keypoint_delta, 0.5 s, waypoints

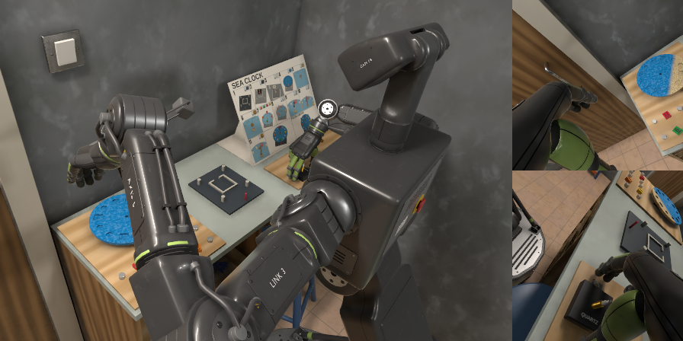R 238 834 1104, 1 100 3, -71 3 -71, 92, tips 14 -8 124, 24 99 126, 6 99 125, -10 40 67, -21 39 60. L -201 482 538, 0 100 0, 78 0 -63, 96, tips 15 12 123, 21 -106 124, 4 -106 125, -13 -107 122, -28 -104 102. Base. Camera 864, 6 61 79, 100 -9 0

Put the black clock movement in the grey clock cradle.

R511494507475504473515497512t501516501i500488500m500487500r500500500l500500500 L500500504500499498500500498 B500500500
